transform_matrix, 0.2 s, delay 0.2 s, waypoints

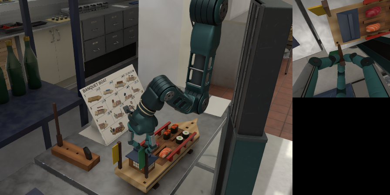R 256 207 233, -8 -10 -99, -95 -28 10, 9, tips 0 -13 152, 12 7 152, -10 6 152. Base. Camera 165 970 831, 11 -88 -46, -99 -13 2
matrix: 0.289 -0.954 -0.078 0.256 -0.954 -0.280 -0.105 0.207 0.078 0.104 -0.991 0.233; gripper: 0.009; thumb: 0.000 -0.013 0.152; index: 0.012 0.007 0.152; middle: -0.010 0.006 0.152
base: 0.000 0.000 0.000

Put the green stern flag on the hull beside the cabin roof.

matrix: 0.313 -0.947 -0.074 0.256 -0.946 -0.304 -0.115 0.206 0.087 0.106 -0.991 0.223; gripper: 0.000; thumb: 0.000 -0.001 0.146; index: -0.001 -0.005 0.143; middle: 0.003 -0.004 0.144
